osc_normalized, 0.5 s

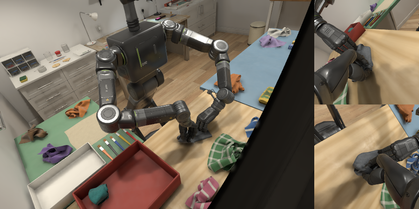R 405 -131 854, 9 -37 -93, -21 90 -38, 2, tips 18 42 122, 21 60 126, 4 58 124, -12 54 122, -28 57 109. L 414 12 813, -6 -18 -98, 30 93 -19, 1, tips 16 -42 121, 20 -58 124, 4 -59 124, -13 -56 122, -28 -58 110. Base. Camera 843 -561 1619, -63 44 -64, 68 72 -17

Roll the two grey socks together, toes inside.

[0.002, -0.002, -0.001, 0.000, 0.000, 0.000, 1.00, 0.000, 0.000, 0.000, 0.000, 0.000, 0.000, 0.000, 0.000, 0.000, 0.000, 0.000, 0.000, 0.000, 0.000, 0.000, 0.005, -0.011, 0.139, 0.010, -0.001, 0.010, 1.00, -0.001, -0.008, 0.001, 0.001, 0.007, 0.003, 0.000, 0.007, -0.003, 0.000, 0.006, 0.001, 0.000, 0.006, 0.000, 0.000, 0.000, 0.000]
